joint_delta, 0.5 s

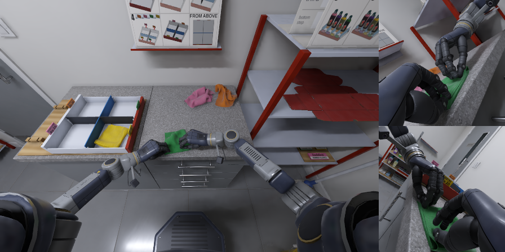R joints 47 36 -87 76 111 -48 -86, 453 28 22, 10 57 -82, 14 80 58, 2, tips 16 40 124, 24 56 125, 7 57 125, -10 40 66, -21 39 60. L joints 90 45 -123 88 -31 32 62, 433 116 10, 39 -55 -74, -43 60 -67, 0, tips 15 -49 120, 24 -56 125, 5 -50 121, -10 -43 56, -22 -41 51. Torso joints 649. Base. Head 0 52. Camera 107 1 634, 61 0 -79, 0 -100 0

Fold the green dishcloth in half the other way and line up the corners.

R521501503496502476491509t498491502m500500500r500500500l500500500 L497498500495499499499500t502493497i498508497m500501499r499501500l500500500 B500500500
